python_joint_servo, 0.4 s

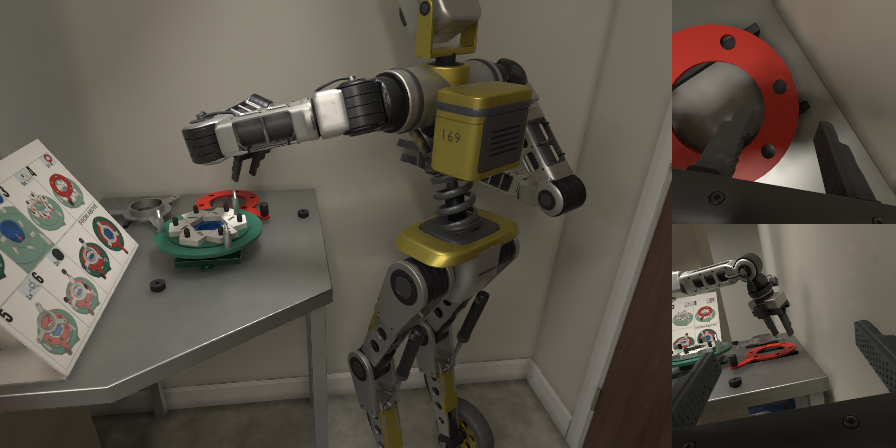R joints -46 -3 13 135 -67 64 -101, 256 -110 138, 60 76 24, 78 -63 5, 110. L joints 69 54 -76 107 -124 82 66, 504 261 80, 39 10 -92, 24 -97 -1, 52. Torso joints 439. Base. Camera -626 771 514, 72 -53 -44, -59 -80 -1
right.servo_j([-0.806, -0.051, 0.220, 2.355, -1.163, 1.113, -1.764])
right.gripper.move(0.110)
left.servo_j([1.210, 0.948, -1.318, 1.876, -2.161, 1.429, 1.159])
left.gripper.move(0.052)
torso.move(0.439)
base.move(0.000, 0.000, 0.000)

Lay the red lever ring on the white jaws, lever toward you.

left.servo_j([1.169, 0.942, -1.332, 1.859, -2.196, 1.394, 1.189])
